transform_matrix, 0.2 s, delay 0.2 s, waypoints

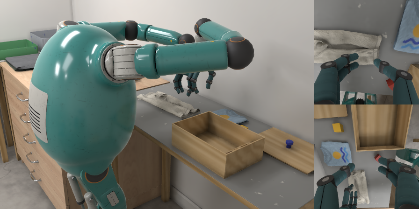R 378 -191 206, 1 -1 -100, -100 -1 -1, 55, tips 0 -37 146, 12 35 146, -12 35 146. L 462 4 106, 1 1 -100, 7 -100 -1, 34, tips 0 25 144, 12 -27 145, -12 -26 145. Base. Camera -517 -1110 677, 54 74 -40, 81 -59 1
right matrix: 0.008 -1.000 0.009 0.378 -1.000 -0.008 -0.008 -0.191 0.008 -0.009 -1.000 0.206; gripper: 0.055; thumb: 0.000 -0.037 0.146; index: 0.012 0.035 0.146; middle: -0.012 0.035 0.146
left matrix: 0.997 0.075 0.008 0.462 0.074 -0.997 0.008 0.004 0.008 -0.008 -1.000 0.106; gripper: 0.034; thumb: 0.000 0.025 0.144; index: 0.012 -0.027 0.145; middle: -0.012 -0.026 0.145
base: 0.000 0.000 0.000

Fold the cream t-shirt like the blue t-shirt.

right matrix: 0.009 -1.000 -0.001 0.378 -1.000 -0.009 -0.008 -0.190 0.008 0.001 -1.000 0.205; index: 0.012 0.036 0.146
left matrix: 0.996 0.093 0.010 0.467 0.092 -0.996 0.006 0.002 0.011 -0.005 -1.000 0.087; gripper: 0.041; thumb: 0.000 0.031 0.145; index: 0.012 -0.030 0.147; middle: -0.012 -0.029 0.147
